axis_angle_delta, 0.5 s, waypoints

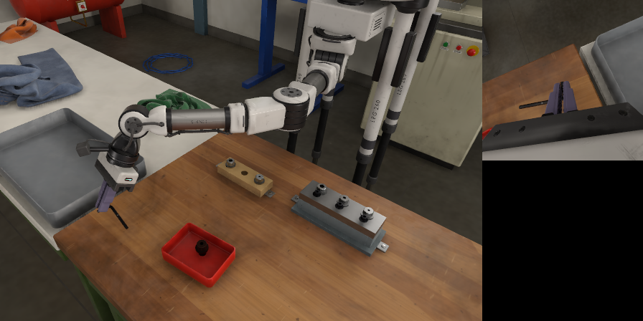R 1001 -162 65, 52 -11 -85, -20 -98 0, 5. Base. Camera 1250 453 679, -61 -48 -63, -63 77 2

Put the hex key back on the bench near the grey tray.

position: 5.1 -1.4 -4.0; rotation: 0.05 -0.14 0.99 12.2; gripper: 0.0
base: 0.0 0.0 0.0
